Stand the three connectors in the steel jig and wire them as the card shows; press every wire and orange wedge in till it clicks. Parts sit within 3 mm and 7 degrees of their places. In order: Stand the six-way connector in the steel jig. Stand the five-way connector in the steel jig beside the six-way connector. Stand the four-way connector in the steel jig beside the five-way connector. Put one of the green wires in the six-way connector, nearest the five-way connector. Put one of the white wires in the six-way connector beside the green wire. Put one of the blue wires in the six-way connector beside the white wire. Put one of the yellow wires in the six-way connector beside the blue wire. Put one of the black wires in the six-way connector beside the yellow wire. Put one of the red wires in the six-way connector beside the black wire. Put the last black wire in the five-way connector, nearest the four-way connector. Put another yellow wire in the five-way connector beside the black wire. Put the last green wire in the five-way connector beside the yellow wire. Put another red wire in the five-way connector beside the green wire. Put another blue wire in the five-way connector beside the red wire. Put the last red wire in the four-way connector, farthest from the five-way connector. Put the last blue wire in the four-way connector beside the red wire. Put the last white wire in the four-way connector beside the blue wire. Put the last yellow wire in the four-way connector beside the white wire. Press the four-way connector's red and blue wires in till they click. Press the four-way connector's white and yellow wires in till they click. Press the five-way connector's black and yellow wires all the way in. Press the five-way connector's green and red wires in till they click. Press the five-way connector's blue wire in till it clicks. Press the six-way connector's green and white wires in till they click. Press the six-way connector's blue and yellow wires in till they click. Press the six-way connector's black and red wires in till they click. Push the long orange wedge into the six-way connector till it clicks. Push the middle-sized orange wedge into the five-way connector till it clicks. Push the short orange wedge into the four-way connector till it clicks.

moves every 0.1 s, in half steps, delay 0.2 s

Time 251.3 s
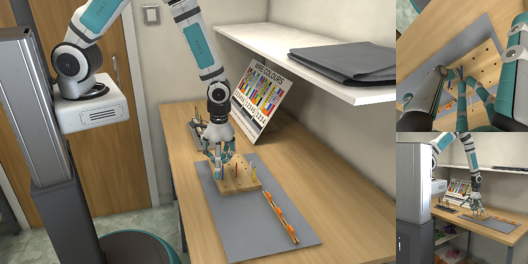C528 R513636449500600500598500520014t500485647i613463629m509512646r491513647l387463629e467483453

Rt500505500m497496500r503496500
R498496498t500505500m496496500r504495500
R498484498t500505500m495495502r505494502
R498470500t500502499m496495501r503497499
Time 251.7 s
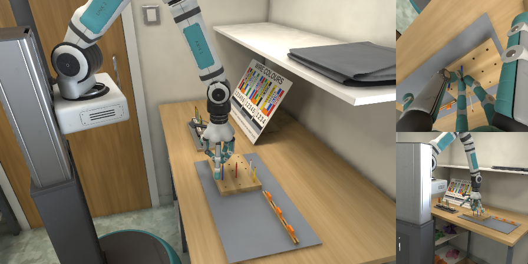C528 R513636449500600500598500520005t500491647i613463629m507508647r493509647l387463629e467483453

R497450508t500505496i499501501m497496495r504495494l501501501
R492438521500498500500t500508494i496502504m495493492r506492491l504502504
R484450547500496500500t500511493i493502506m495494492r505493492l507502506
R476472574500494500500t500509495m495495494l506502505
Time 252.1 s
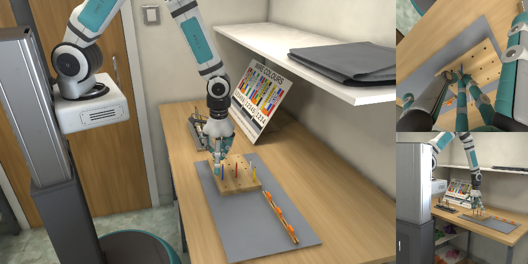C528 R513630450500600500598500520001t500491648i613463629m505506650r494507649l388463630e463479454

R471486591500490500500i494502505r505492494l506502505
R468490597500488500500i494502505l506502505
R468492601500488500500t500507496i494502505l506502505
R468492601500488500500i494502504m496493496l506502504
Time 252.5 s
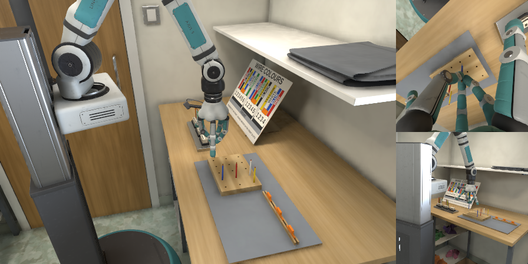C528 R509623464500600500597500524001t500493646i606465635m505507647r494508647l394466635e455473461

R468492599502486500500i497501502l503501502
R468492599502486502500
R468492599502486502500i497501502m495494495l503501501
R468492599502488500500
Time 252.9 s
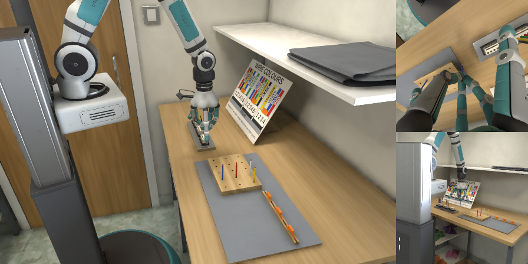C528 R502621486501600499594500534001t500493646i599468640m505507647r494508647l401468641e451472471

R468492599502490500500
R470492599502492502500l505502503
R474496598502494502500r505491494l506502503
R481502594
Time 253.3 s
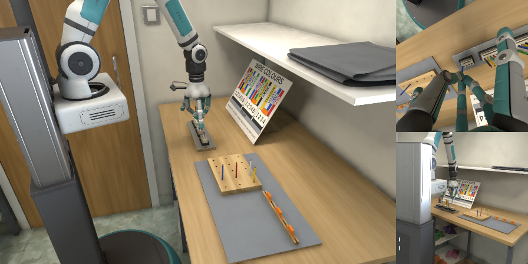C528 R495620508501600499591500542001t500493646i597469642m505507646r494508647l404469642e447471481

R500516582
R519528567
R524526544
R516514523
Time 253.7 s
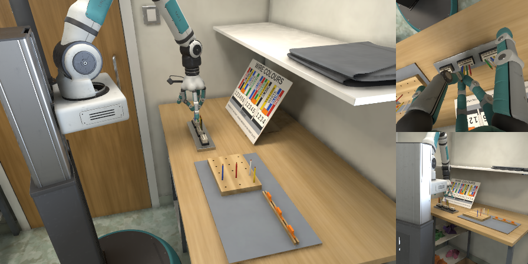C528 R492621528500600499590500544001t500493646i596469642m505507646r494508647l410471645e446475491

R505504508
hold
R500498498
hold
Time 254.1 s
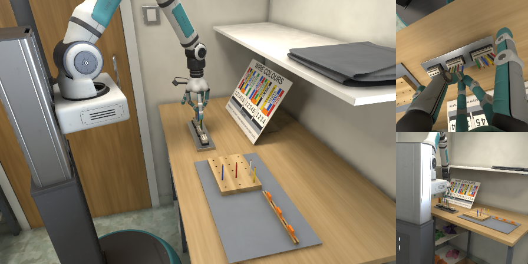C528 R495625535500600499590501544001t500493646i596469642m505507646r494508647l410471645e450480496

hold
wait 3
R500498496
hold
hold
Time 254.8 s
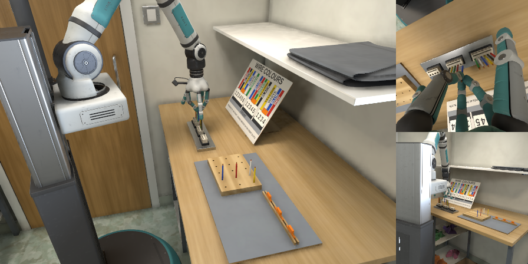C528 R495625535500600500590500544001t500493646i596469642m505507646r494508647l410471645e450480496

hold
R502502494496500498500
R505506492490498497500
R506506494
R502506496m496495497r506490494l501500500
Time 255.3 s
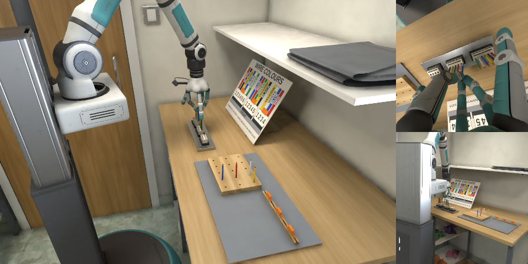C528 R496625535500600499590501544001t500493646i596469642m505507646r494508647l410471645e450480496

R500506496
R500506496
R500506498
R500506498
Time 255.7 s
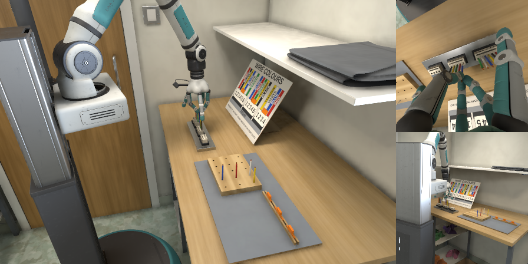C528 R496627534501600495589501545001t500493646i596469642m505507647r494508647l411471645e451481498

R500508498502500500500
R500510498504500500500
R500510496506500502500
R500510496506500502500
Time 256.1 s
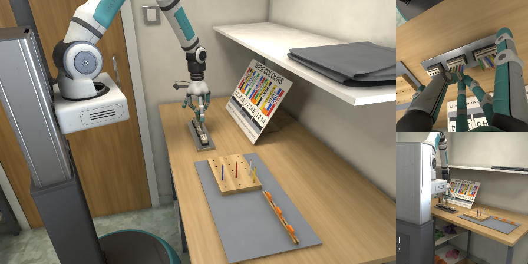C528 R496629534501600495589501545001t500493646i596469642m505507647r494508647l411471645e452482498

R500510496
R498510498504500500500
hold
hold
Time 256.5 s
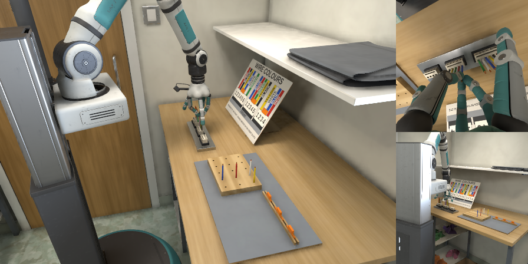C528 R497632534500600499589500545001t500493646i596469642m505507647r494508647l411471645e454483498

hold
R500500498t500505497m496496497r504492495
R500502498t500502499m499499499r502497498
Rt500499500m500501500r500501500
R498498496m501501500
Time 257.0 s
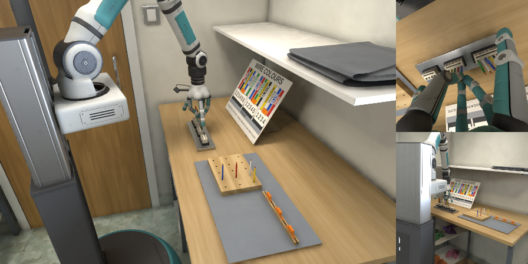C528 R497632534501600500589499545001t500493646i596469642m505507647r494508647l411471645e454484498

R498486496t500499500r499501500
R500470496t500499500m501501500
R501442490t500497500i501500499m502502500r498502500l498500499
R506424477500502500500t500493500i506498496m504505500r497505499l491497496
R516430451500504500500t500491500i510497493m505507500r496506499l485495491
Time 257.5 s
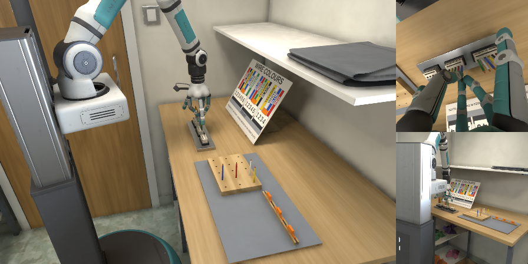C528 R497630534500600500589500545004t500491647i596469642m506508647r493509648l411471645e453482497

R524452422500506502500i513496490
R531478405500508502500i510497491m502504500l487496491
R532496399498508500500t500498500l491497493
R532504399498510500500i505498496l493498495
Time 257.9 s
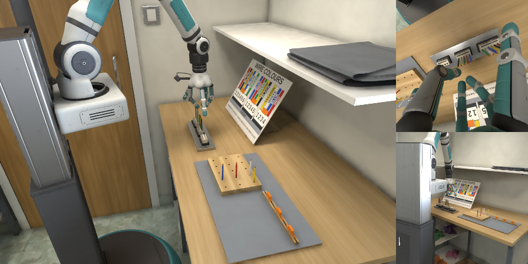C528 R500616524500600500590499543018t500483646i605466636m511514647r490514646l399467638e448474487

R532506397500510500500l495498496
R532506397500510498500l496499497
R532506397498512498500
R532506399498512500500
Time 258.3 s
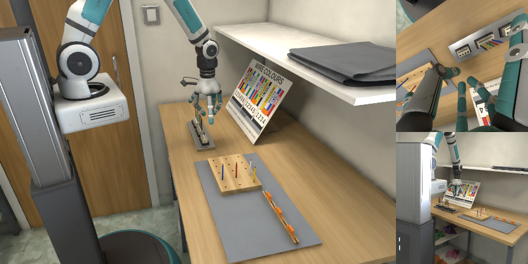C528 R507617503500600501593500536022t500481646i612464629m511515647r489515647l389464631e451473478

R532506399498510500500
R532506397498510500500
R532504397500510498500
R534504399500510498500
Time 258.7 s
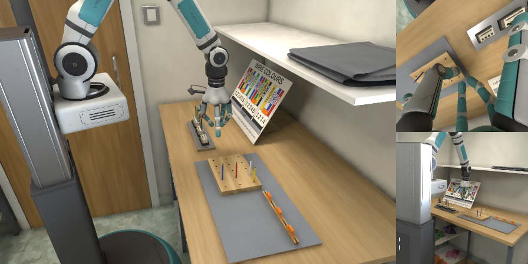C528 R514618481500600500596500528022t500481646i613463629m511515647r489515647l387464629e455474469

R532506399498508500500
R532506401498506500500
R529508407
R524518424
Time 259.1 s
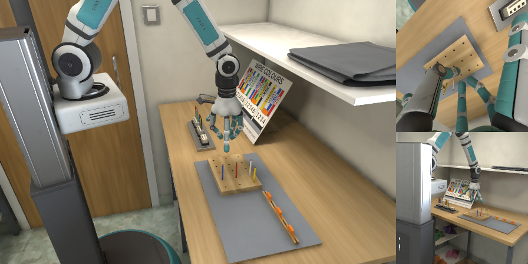C528 R522620459500600501598500522022t500481646i613463629m511515647r489515647l387464629e459476459

R516534445
R508550471
R501558490
R498548500
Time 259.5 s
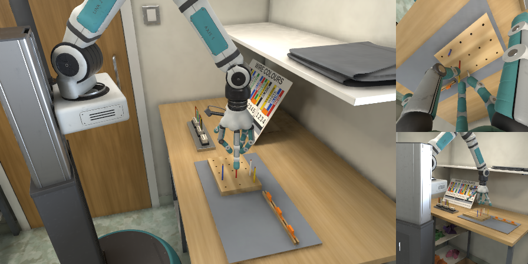C528 R527624443500600501598500520022t500481646i613463629m511515647r489515647l387464629e465481451

R498532500
R498514500
hold
hold
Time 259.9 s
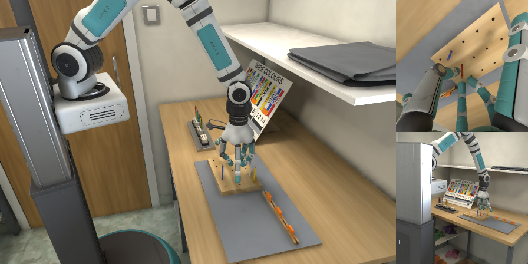C528 R528635442500600500598500520022t500481646i613463629m511515647r489515647l387464629e471487449

R498498500
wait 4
R498498502
hold
hold
hold
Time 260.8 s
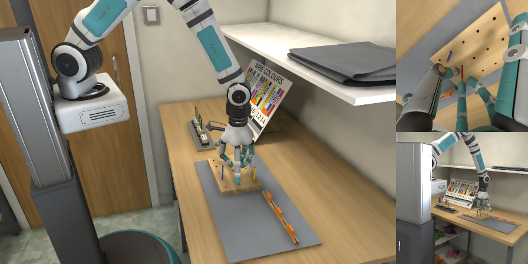C528 R527635442500600500598500520022t500481646i613463629m511515647r489515647l387464629e472488450

R498502500t500503500m498497500r502497500
R498504500t500505500m497496500r503496500
Rm497496500r503496500
Rt500505500m497495500r503496500
R498498500t500505500m497495500r503496500
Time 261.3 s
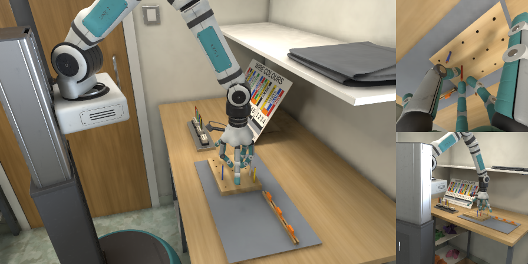C528 R527636442500600500598500520018t500483647i613463629m510514647r490514647l387464629e472488450

Rt500505500m497495500r503496500
Rt500505500m496495499r504495499
R498496500t500505500m495494501r504495500
R498484500t500505500r505494502
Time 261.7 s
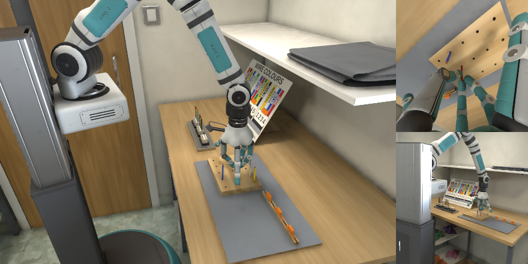C528 R527636442500600500598500520007t500489647i613463629m507509647r493510647l387464629e472488450

R498468502t500503498m497497498r502497498
R495448508t500506495i497501503m496495493r505494493l503501502
R488436521500498500500i494502505l507502506
R476450546500494500500i494502505m497497495r504495494
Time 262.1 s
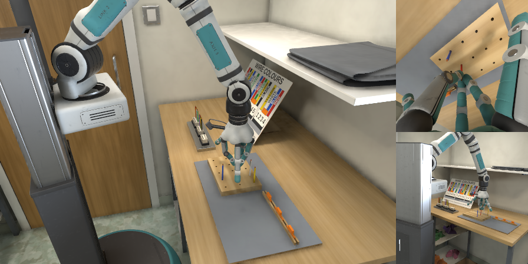C528 R528633442500600500598500520001t500491648i613463629m505506650r494507651l387464629e470486450

R464472573500490500500i494502505m497497497l506502505
R457484590500486500500i494502505l506502505
R455486594500482500500t500504498i494502505l506502505
R453488596500482500500t500505497i494502504m497496497l506502504
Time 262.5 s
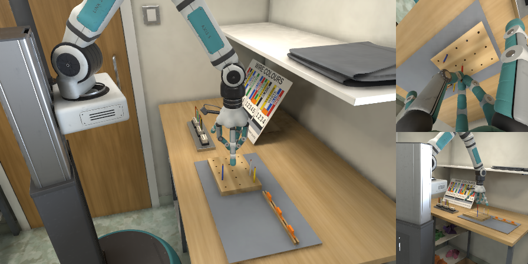C528 R523623452500600500597500524001t500492646i606465635m505506646r494508647l394466635e462478455

R453490596502482500500i495502503m496495497r504493495l505502504
R453488596502484500500t500507496i497501502m496494496r505492494l503501502
R453490596502486502500i495502503l503501502
R458498598502488502500i494502503l500499500
